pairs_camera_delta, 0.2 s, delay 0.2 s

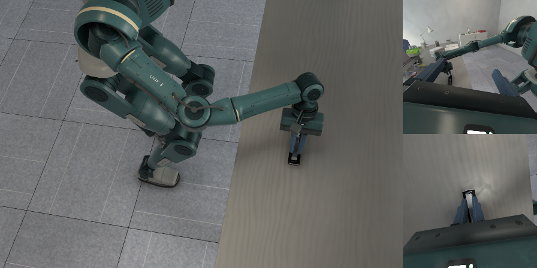R 269 40 1375, -4 77 64, -98 -15 13, 12. L 195 -469 1355, -40 84 -37, -82 -15 55, 110. Camera 1270, -10 -51 -85

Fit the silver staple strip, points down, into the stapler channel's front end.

R: position x=+0 y=+2 z=+3 rotation rx=+0.0 ry=+0.1 rz=-0.1 grip=-3 | L: position x=+0 y=+0 z=+0
